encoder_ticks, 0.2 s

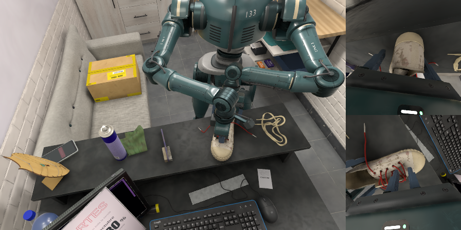R joints 79 11 -79 77 -102 94 -19, 498 4 75, 1 4 -100, 100 -10 0, 24. L joints 76 21 -97 123 -133 91 -82, 379 15 32, 44 -4 -90, 10 99 0, 92. Torso joints 486. Base. Camera 951 -30 785, -59 -19 -79, -20 98 -9
2947,2168,1145,2929,887,3116,1832,24,2918,2282,944,3444,535,3082,1115,92,486,0,0,2048

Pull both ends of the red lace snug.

2947,2168,1145,2929,888,3116,1832,24,2908,2282,932,3427,519,3064,1109,92,486,0,0,2048
